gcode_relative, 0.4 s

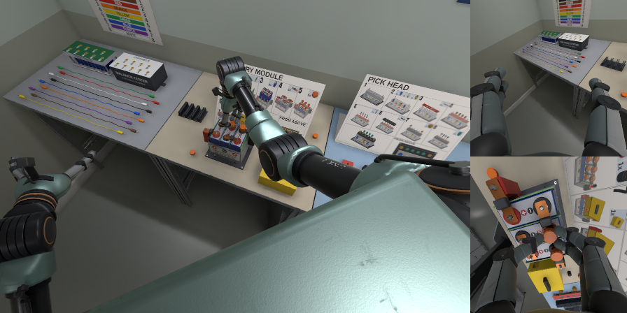R 619 -224 163, -1 0 -100, 53 -85 -1, 15, tips 0 -16 145, 12 16 146, -12 16 146. L 530 283 348, 93 4 -37, -5 -97 -25, 126, tips 0 75 145, 12 -74 147, -12 -74 147. Base. Camera 116 -26 801, 47 -20 -86, -39 -92 0

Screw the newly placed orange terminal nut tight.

T1 G91 G1 X1.4 Y0.2 Z0.2 A-0.1 B0.1 C-48.9 S0.5
